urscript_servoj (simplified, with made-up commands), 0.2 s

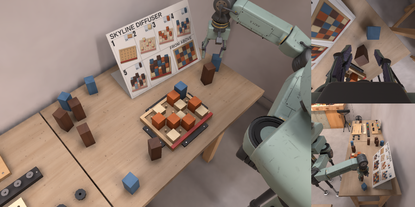R joints 80 108 -75 95 -70 103 -115, 656 -241 999, 0 1 -100, -71 -70 -1, 63. Torso joints 618. Base. Camera 169 457 1749, 46 -36 -81, -62 -79 0
servoj([1.4003, 1.8779, -1.3061, 1.6639, -1.2211, 1.7905, -2.0043])
rq_move(122)
set_torso([0.618])
set_base([0.000, 0.000, 0.0000])

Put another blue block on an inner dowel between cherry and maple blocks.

servoj([1.4088, 1.8535, -1.3366, 1.5709, -1.2782, 1.7944, -2.1218])
